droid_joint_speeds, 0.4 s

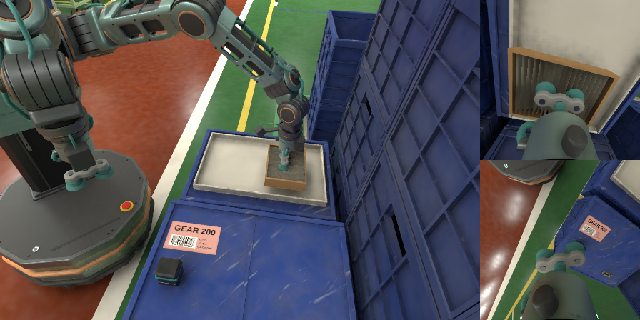R joints 128 -14 63 68 70 -47 -8, 521 85 760, 0 0 -100, 0 100 0, 40. L joints 115 25 -34 75 -27 -36 26, 523 587 529, 0 -1 -100, -71 71 -1, 0. Torso joints 341. Camera 950 86 1137, -58 44 -69, 59 81 3

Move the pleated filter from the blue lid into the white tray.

[0.00, -0.02, -0.02, -0.03, 0.00, -0.02, -0.01, 0.00, -0.17, 0.05, 0.09, -0.10, 0.03, 0.07, 0.01, 1.00, 0.000]
